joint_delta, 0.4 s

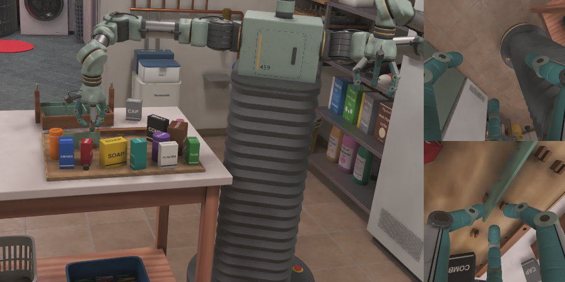R joints 93 88 -103 94 -126 105 -51, 339 -590 972, -10 -5 -99, -90 -42 11, 28, tips 0 -22 147, 19 11 146, -19 11 146. L joints 113 59 -79 120 -118 141 -58, 368 286 1214, 0 0 -100, 34 -94 0, 92, tips 0 53 146, 47 -27 147, -46 -27 147. Torso joints 434. Base. Camera 2045 -20 1648, -93 -9 -37, -13 99 8

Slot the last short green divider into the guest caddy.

R469493488493524440529499t500500500i500500500m500500500 L500500500500500500500499t500499500i500500500m500500500
